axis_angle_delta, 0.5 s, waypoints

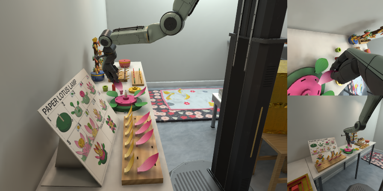R 499 -322 119, -44 14 -89, 38 -87 -32, 0, tips 20 47 148, 31 62 150, 8 64 149, -14 52 68. Base. Camera 572 877 517, -18 -91 -38, -98 20 0

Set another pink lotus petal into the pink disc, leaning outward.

position: 0.0 0.1 -0.2; rotation: -0.59 -0.74 0.33 0.5; thumb: 0.1 0.7 -0.2; index: -0.1 -0.4 -0.1; middle: 0.0 -0.2 -0.1; ring: 0.0 -0.1 0.1
base: 0.0 0.0 0.0
